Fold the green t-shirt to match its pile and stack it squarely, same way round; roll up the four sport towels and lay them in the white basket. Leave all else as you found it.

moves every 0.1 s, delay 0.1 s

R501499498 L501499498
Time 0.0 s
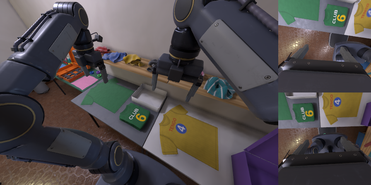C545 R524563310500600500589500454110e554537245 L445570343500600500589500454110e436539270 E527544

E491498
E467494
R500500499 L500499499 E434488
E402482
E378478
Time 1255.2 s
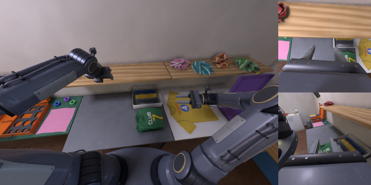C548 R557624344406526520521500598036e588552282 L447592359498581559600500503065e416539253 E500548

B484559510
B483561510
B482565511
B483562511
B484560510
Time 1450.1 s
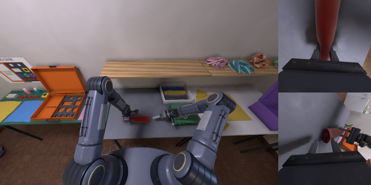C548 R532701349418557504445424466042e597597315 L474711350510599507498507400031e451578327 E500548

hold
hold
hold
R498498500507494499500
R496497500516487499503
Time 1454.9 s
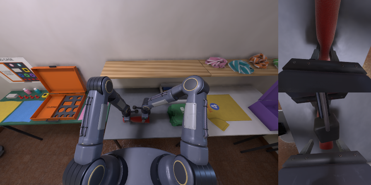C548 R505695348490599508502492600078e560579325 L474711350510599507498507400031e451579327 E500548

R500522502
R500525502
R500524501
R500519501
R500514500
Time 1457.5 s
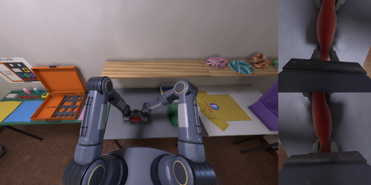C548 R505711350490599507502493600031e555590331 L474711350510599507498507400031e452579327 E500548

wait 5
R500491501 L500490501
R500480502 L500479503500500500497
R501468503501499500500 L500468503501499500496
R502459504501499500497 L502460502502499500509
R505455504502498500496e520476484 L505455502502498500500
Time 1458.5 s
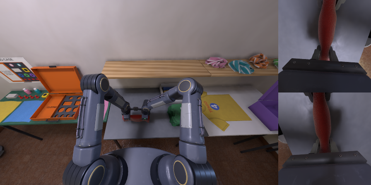C548 R505701351490599508501492600031e558584328 L474701351510599508499508400027e449572323 E500548

R508455504503497500508 L508455501502498500500
R511456503503497500500 L511456500502498500500
R513457503502497500500 L512456501503497500500
R511466502502498500500 L510466501
R505484501 L505484500501499500500
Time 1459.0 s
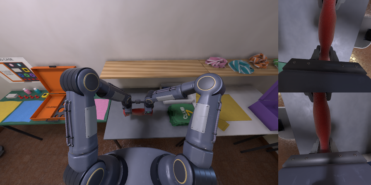C548 R511676353489599512496487599030e570568316 L480676352510599513504513401030e447554308 E500548

R500497500
hold
hold
hold
L500499499
R500499499
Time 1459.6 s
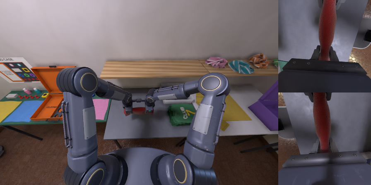C548 R511675353489599512496487599030e570568315 L480675352510599513504513401030e447554307 E500548

hold
L500499499
R502493501502500500500 L502493500502500500500
R504485503504499500500 L504485502504499500500
R507474506506499501500 L507475505506499501500
R510467508507499501500 L510467507507499501500
R512462510508498500500 L512462508508498501500
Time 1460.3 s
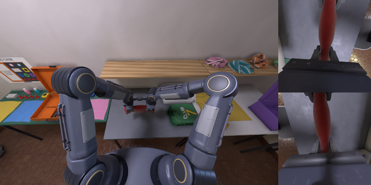C548 R514665356488597520495479598030e573562308 L483665355509597521505521402030e449549300 E500548

R511461510509498500500 L512461508509498501500
R512462510509498501500 L512462508509499501500
R511463510509498501500 L512463508509498501500
R511462510509499501500 L512462509509498501500
R511462510509499500500 L511462508509499501500
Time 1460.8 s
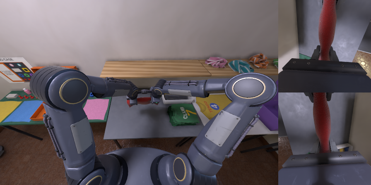C548 R521645362486592535492463593029e578553294 L490645360507593537508536407030e451541287 E500548

R511463509509498500500 L510463508509499501500
R511463509509498501500 L511463508509498500500
R509468508507499501500 L510468506507498500500
R506476506505499500500 L507476504505499501500
R503486503 L503487503503500501500
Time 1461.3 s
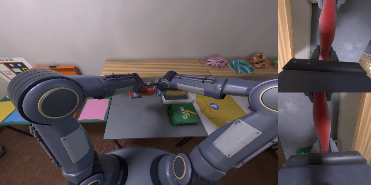C548 R526627367484587547490451587029e581548283 L495627364505587549510549413030e451538280 E500548

R501495501501500500500
hold
hold
R499499498
hold
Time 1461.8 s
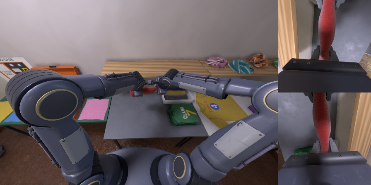C548 R526626368484586548490450586029e581547282 L496626364504586550509550414030e451538279 E500548

hold
L499500498
hold
R499499498
hold
hold
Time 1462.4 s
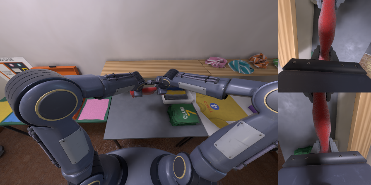C548 R526626367484586548490450586029e581547282 L495626364504586550509550414030e451538279 E500548

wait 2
B500498500
B502492499
B505482497
B508471495
B511460493
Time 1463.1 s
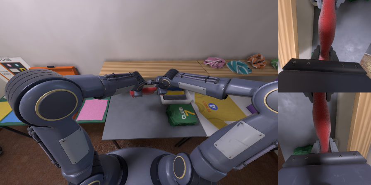C548 R526626368484586548490450586029e582547282 L496626364505586550510550414030e453538280 E500548

B513452492
B515447491
B516440490
B517436489
B517436489
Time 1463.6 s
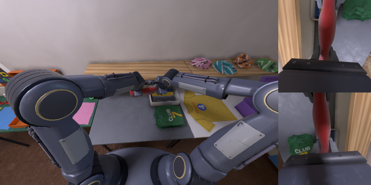C548 R526626367484586548490450586029e581547282 L496626364505586550509550414030e452538279 E500548

B517437489
B516439490
B515443490
B514451491
B512459493
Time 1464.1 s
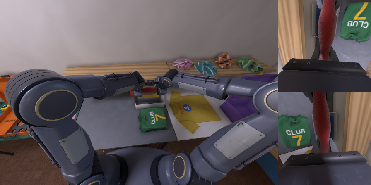C548 R526626367484586548490450586029e580547281 L495626364504586550509550414030e450538279 E500548

B509467495
B506477496
B503487497
hold
hold
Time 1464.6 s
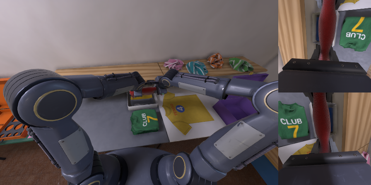C548 R525626367484586548490450586029e580547281 L495626364504586550509550414030e450538279 E500548

hold
hold
hold
R499499499 L499499499
hold
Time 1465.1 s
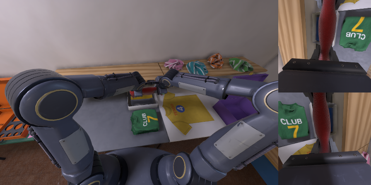C548 R526626367484586548490450586029e581547282 L495626364504586550509550414030e451538279 E500548

hold
hold
hold
R500500499 L500501499
R500504499e500505500 L500504499e501505501
R500510498e500512500 L499510499e500512500
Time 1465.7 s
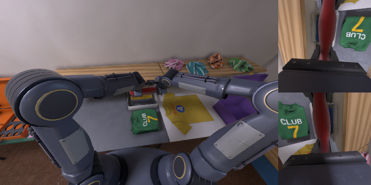C548 R526626368484586548490450586029e581547282 L495627364504586550509550414030e451538279 E500548

R499516498e500518500 L499516499e499518500
R499520499e500521501 L499520499e500521501
R499525499e500522503 L500524499e502522502
R500525499e500522503 L500525499e503521502
R500523499e500522502 L499523498e501521501
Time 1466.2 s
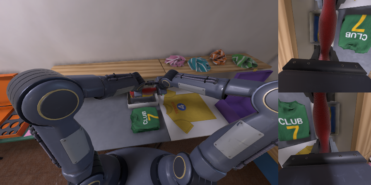C548 R526628367484586548490450586029e581548282 L495628364504586550509550414030e452538280 E500548

R499519499e500521501 L499519498e500521500
R499519499e500521501 L500520499e500521500
R499518499e500520500 L500518499e500520501
R500519499e500520501 L500519499e500520501
R499518499e500520500 L499518499e500520500
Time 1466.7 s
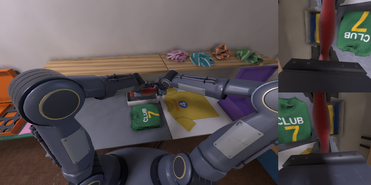C548 R526628367484586548490450586029e581548282 L495628364504586550509550414030e452538280 E500548

R499519499e500521500 L499519499e500521500
R499519499e500522500 L499519499e500522500
R500521499e500522501 L500521499e500522501
R500520499e500521501 L500520499e500521501
R500519499e500520501 L499520499e500520501
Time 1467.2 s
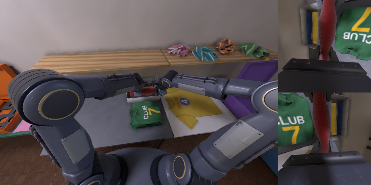C548 R526628367484586548490450586029e581548282 L495628364504586550509550414030e452538280 E500548

R499518499e500520500 L499518499e500520500
R499519499e500521501 L499519499e500521500
R500519499e500521500 L500518499e500521500
R500516499e500520499 L500516499e499520500
R500510499e500517498 L500511499e498517499
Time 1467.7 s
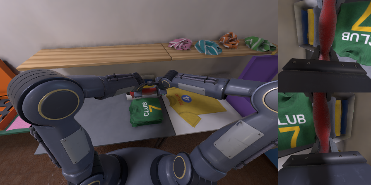C548 R526627367484586548490450586029e581547282 L495627364504586550509550414030e452538279 E500548

R499504499
hold
hold
hold
hold
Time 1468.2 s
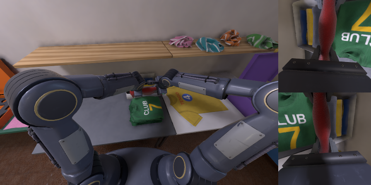C548 R526626367484586548490450586029e581547282 L495626364504586550509550414030e451538279 E500548

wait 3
R499501504 L498501504
R499502510501500500500 L497502510501500500500
R498504516502500500500 L497504516502500500500
R497505520503500500500 L497505520503500500500
R496506522 L496506521
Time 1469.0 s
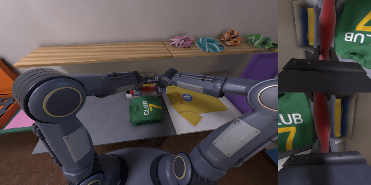C548 R525628373484586549490449585029e580550287 L495628369504585552509551415030e453540283 E500548

R496507522501500501500 L496507521
R496507522500500500500 L496508521
R497508522499500500500 L496508522499499500500
R497509521498500500500 L496509521498500499500
R497510519497500500500 L497511519497500499500
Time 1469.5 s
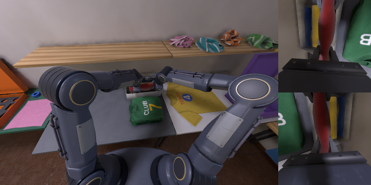C548 R524632384484585549490449585029e579555297 L493632380504585552510551415030e455543291 E500548

R497512517496500499500 L497512517496500499500
R498515515495500499500 L498514515495500499500
R498517512494500499500 L498518512493500499500
R498519509493500499500 L498519509492500499500
R498517506493500499500 L498517506493500499500
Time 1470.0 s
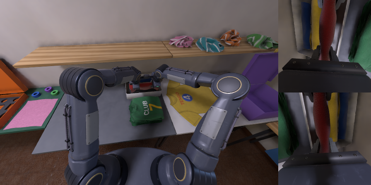C548 R523641394485590540489458590029e576565311 L492641390506591542511541410030e455553305 E500548

R499512504495500499500 L499512504496500499500
R500506501 L499506501498500500500
L500501499
hold
hold
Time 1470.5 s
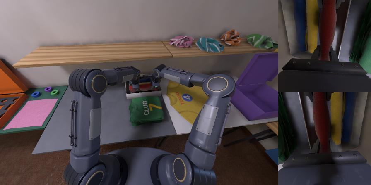C548 R522645395486593534489464593029e574568313 L491646392506593537511536407030e455555308 E500548

hold
hold
R500499500
R500499501 L500499500
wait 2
L499499499
hold
R500500498499500500500 L499500498499500500500
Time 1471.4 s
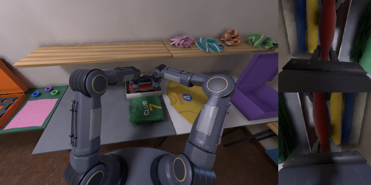C548 R522645396486593534489464593029e574568314 L491645392506593537511536407030e455555308 E500548

R500502496498501500500 L500502497
R500503495498501500500 L500503496498500499500
R500504495498500500500 L500504495497500499500
R500504496497500500500 L499504495497500500500
R500504496497500500500 L500504496497500500500
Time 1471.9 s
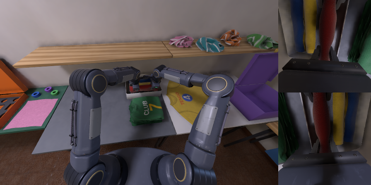C548 R523647394486594530489468594029e574569314 L492647390507594533511532406030e454556309 E500548

R500504496497500499500 L500505496497500499500
R500505497496500499500 L500505497496500499500
R499506497495500500500 L500505497496500499500
R500506497496500500500 L500505498496500500500
R500505498496500499500 L500506498495500500500
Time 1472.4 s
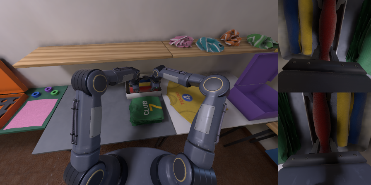C548 R523651393486596523489475596029e574572317 L492651389508596526512525404030e454559312 E500548

R500505498495500499500 L500505498495500499500
R500505498495500499500 L499505498495500499500
R500505498495500499500 L499505498495500499500
R500505499495500499500 L500505498496500499500
R500505499495500500500 L500506499495500500500
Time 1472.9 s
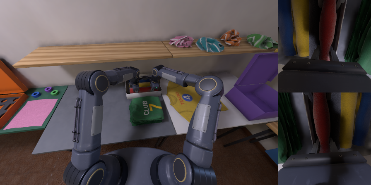C548 R523654392488598515489484598029e572575319 L492653388509598517512516402030e453562315 E500548

R499505499496500500500 L499505499495500500500
R499504500497500499500 L499505500496500499500
R499504501497500499500 L499504501497500499500
R500504502497500500500 L500504502498500500500
R500504502498500500500 L500504502498500500500
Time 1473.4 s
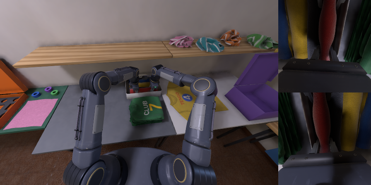C548 R523657393488599507489491599029e569579323 L492657389510599510512509401030e453567319 E500548

R499504503 L499503503
R499503503499500500500 L498503504
R499503503 L499503504
R499503504 L499502504
R499503505501500499500 L499502505
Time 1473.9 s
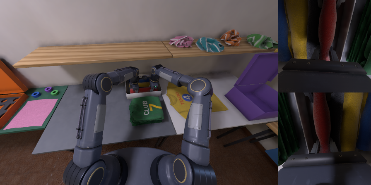C548 R522658395488599506489493599029e567582325 L491658392510599509512507401030e454570321 E500548

R499502505 L499502505
R499502505501500500500 L499502504501500500500
R499502505 L499501504
hold
L499501501500500500497
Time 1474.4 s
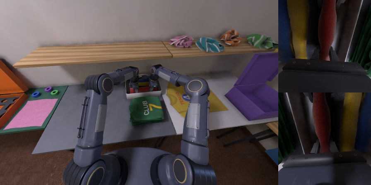C548 R522659398488599507488492599029e566584326 L491659394510599510512508401030e454572322 E500548

L499500500500500500496
L499500499500500500490
hold
L499501499500500500507
hold
hold
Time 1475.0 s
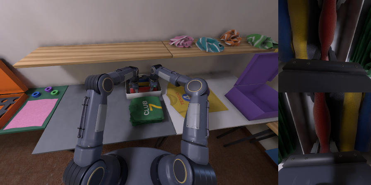C548 R522659398488599507488492599029e566584326 L491659394510599510512508401022e454572323 E500548

hold
hold
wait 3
R500500499 L500499499
R500498498501500500500 L500497498
R500497497 L500496497500501501500
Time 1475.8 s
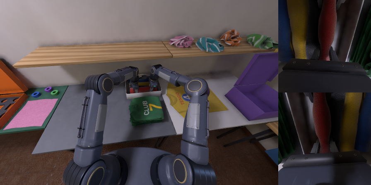C548 R522659398488599507488492599029e566584326 L491659394510599510512508401029e454572322 E500548

R501496496 L500496495
R501497495 L500497494
R501499494e504501499 L500498494
R501501494e504502500 L501500494
R501502494499500499500e502502500 L501501493499500500500
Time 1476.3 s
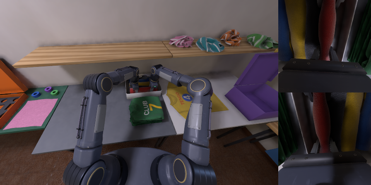C548 R522658395488599508489491599029e567582325 L491658392509599509511508401029e454569321 E500548

R500502494 L500502494
R500503494498500500500 L500503494498500500500
R501504494498500500500 L500503495
R500505495498500500500 L500504495498500499500
R500505496498500500500 L500505496498500499500
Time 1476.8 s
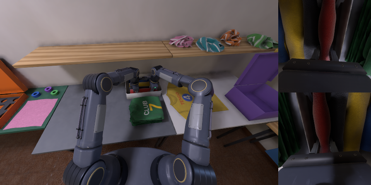C548 R523660393489599505488494599029e569582324 L492659389509599507511506401029e454569321 E500548

R500505497 L500505498
R500505498499500499500 L500504498499500500500
R500504499 L499504498
R500503500 L499503499
hold
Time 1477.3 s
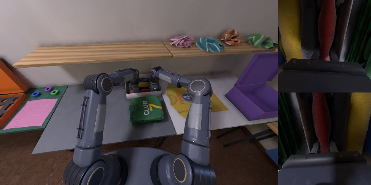C548 R523662392490599503488496599029e568583325 L492662388510599505511504401030e454571322 E500548

R500502499
L499501500
hold
R500501500500500500503 L499501500500500500503
L500500500
R499500501500500500507 L499500501500500500506
R499499502 L499499502500499500500
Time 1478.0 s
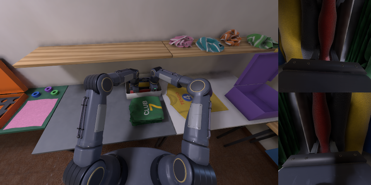C548 R523662392489599503488496599032e568583326 L492662389510599505511504401030e454571322 E500548

R499498502499500500504 L499498502500499500505
R499497502500500501500 L500497502
R499497502501500501505 L500497502501500501505
R500496502 L500496502
R499496502501500500503 L499495502502500500500
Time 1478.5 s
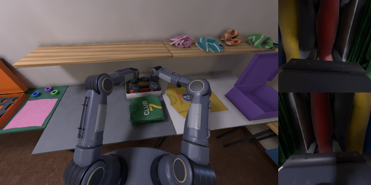C548 R523661394488599503489496599045e568584326 L492661390509599505512504401046e454571322 E500548

R499496501502500500500 L499496502
R499495501 L499496501502500500505
R500495501502500500500 L500496501
R499496501502500500505 L500495501501500500500
R500496501 L500495501501500500500
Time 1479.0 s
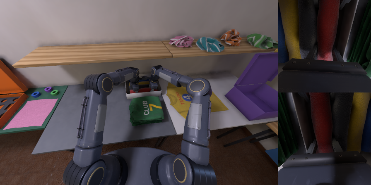C548 R522660395488599505488493599048e568583325 L492660391509599508512507401051e454571322 E500548

R500495501501500500500 L499496500502500500503
L499497500
R499497500 L500497500
hold
hold
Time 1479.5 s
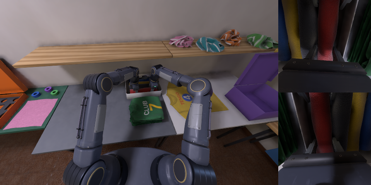C548 R522658396488599507489492599053e567582325 L491658392509599510512508401054e454570321 E500548

hold
hold
R500497499502500500503 L499497499502500500500
R500494499504500500500 L499494499504500501503
R500491499505500501500 L500491499505500501500
R500490499507500501500 L500490498506500501504
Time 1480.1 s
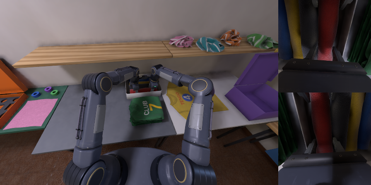C548 R522657396488599511489488599056e568581324 L492656392508599513512512401054e454568320 E500548

R500489499508500501500 L499489499508500501500
R500488499508500501500 L500489499508500501500
R499489499508500501500 L500489499508500501500
R499489499508500501500 L500488499508500501500
R500488499508500501500 L499488499508500501500
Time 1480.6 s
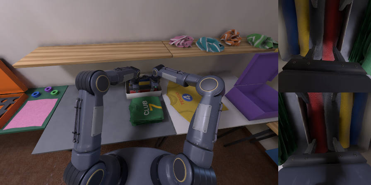C548 R522651396486596525489474596056e572574319 L492651392507596527511526404058e454561314 E500548

R500488499509500501500 L500488499509500501500
R500488498509500501500 L500489499509500501500
R500489498508500501500 L500489498508500501500
R500491498507500501500 L499491498507500501500
R499493498505500501500 L500493498505500500500
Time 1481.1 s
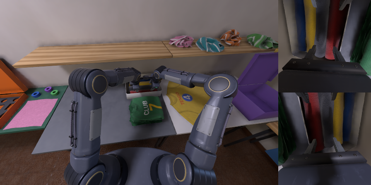C548 R522645395485590540490458590056e575566312 L492645392505590543511542410058e456554306 E500548

hold
R500498499 L499498499501500500500
hold
hold
R499494498504500500503 L500494498503500501500
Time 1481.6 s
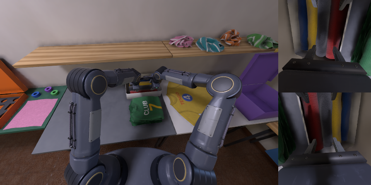C548 R522644395484589542490456589056e576565311 L492644392505589545511544411058e456553305 E500548

R500488496508500500504 L500488496507500501503
R501482492512500501500 L501482492512500502500
R501478488514500501506 L501478489514500502505
R501477483512499501500 L503477484512500501500
R501478479508499501503 L502478479509500501500e512485468
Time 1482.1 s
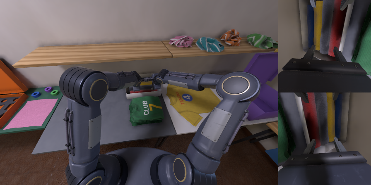C548 R523635391483579559490439578062e576555299 L492635387503579561509561421063e461545292 E500548

R502480475505500501500 L502480475505500501500e507486468
R503480470503500501503 L503480471503500500506
R504481469500500500500 L503480469501500500500
R505481471498500499506 L503480470498500500505
R507480472496500499500 L500480470496500500500
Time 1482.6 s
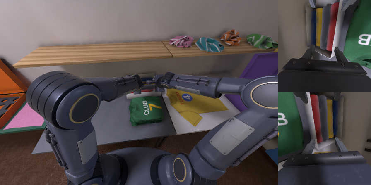C548 R525625377482576563491435576073e577547286 L494625374503576565509565424073e461539279 E500548

R509479473494500499505 L498480470494500500505
R511479473493500499500 L496480471493500499500
R513479474493500499505 L493479472493500499506
R514480474493500499500 L491480472493500499500
R514481474493501499506 L491481472493500499505
